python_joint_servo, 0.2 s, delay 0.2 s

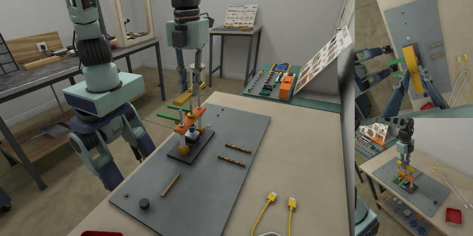R joints 37 12 40 111 -9 60 -82, 442 -4 234, 0 1 -100, 100 -1 0, 28. Torso joints 399. Base. Camera 714 -480 475, -48 70 -53, 85 53 -7
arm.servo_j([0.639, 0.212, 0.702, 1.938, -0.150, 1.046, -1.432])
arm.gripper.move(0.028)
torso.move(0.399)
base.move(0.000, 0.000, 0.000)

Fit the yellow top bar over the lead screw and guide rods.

arm.servo_j([0.636, 0.218, 0.700, 1.947, -0.155, 1.031, -1.428])
arm.gripper.move(0.001)
